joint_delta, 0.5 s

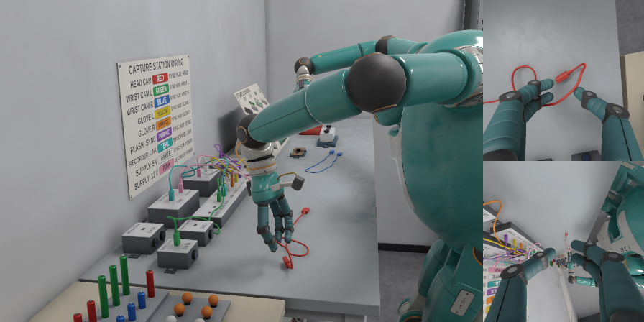R joints 67 91 -65 91 -33 77 16, 414 -308 1005, -12 74 -67, -97 7 25, 23, tips 0 -21 145, 12 19 147, -12 19 147. L joints 74 82 -80 104 -85 80 114, 387 379 859, -20 5 -98, 23 97 0, 30, tips 0 24 145, 12 -23 147, -12 -23 146. Torso joints 475. Base. Camera 201 1359 1275, 25 -94 -24, -97 -25 -3

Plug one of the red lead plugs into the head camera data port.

R500500500501500500500499t500501499i500500500m500500500 L572447510393543655400500t500500500i500500500m500500500
